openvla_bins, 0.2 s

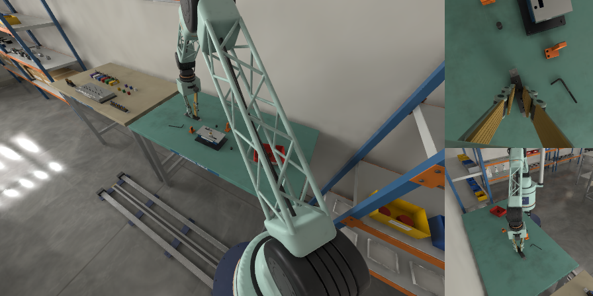R -198 -237 1089, 0 67 74, -83 42 -38, 24. Base. Head -21 48. Camera 686, 0 -67 -74

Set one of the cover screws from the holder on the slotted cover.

128 128 128 128 128 128 11 128 128 128 128 128
